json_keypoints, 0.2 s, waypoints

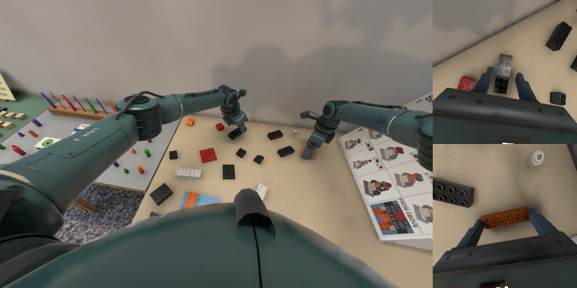R 599 -307 14, 0 0 -100, 87 -49 1, 95. L 648 6 51, 30 -27 -92, -66 -75 1, 49. Base. Head 10 50. Camera 105 13 558, 63 11 -76, 17 -99 0
{"right": {"points": [598.9, -306.8, 133.7, 549.3, -278.9, 13.4, 649.4, -335.5, 14.0]}, "left": {"points": [612.3, 38.5, 160.9, 625.0, -20.2, 51.5, 670.7, 31.4, 50.8]}, "base": [0.0, 0.0, 0.000], "head": [0.172, 0.871]}

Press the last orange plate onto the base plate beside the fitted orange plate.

{"right": {"points": [598.9, -306.8, 136.7, 553.5, -281.3, 16.4, 645.2, -333.1, 17.0]}, "base": [-0.1, 0.0, 0.000]}
